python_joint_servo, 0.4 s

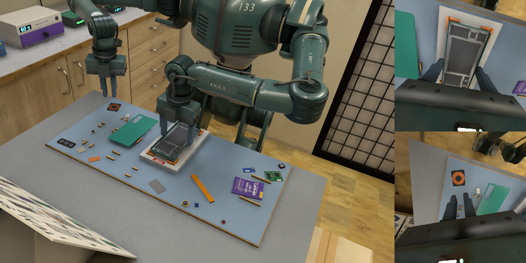R joints 82 71 -86 130 -94 89 -150, 341 -267 82, 0 0 -100, -48 87 0, 16. L joints 80 17 -90 105 80 -89 88, 376 0 48, 0 -1 -100, 0 100 -1, 75. Torso joints 438. Base. Camera 996 342 616, -72 -33 -61, -46 88 8
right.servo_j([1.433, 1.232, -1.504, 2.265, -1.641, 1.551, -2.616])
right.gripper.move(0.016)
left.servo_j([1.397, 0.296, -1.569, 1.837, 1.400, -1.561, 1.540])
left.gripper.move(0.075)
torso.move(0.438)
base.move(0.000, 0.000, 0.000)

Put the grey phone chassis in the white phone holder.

left.servo_j([1.389, 0.289, -1.582, 1.831, 1.383, -1.557, 1.542])
left.gripper.move(0.067)
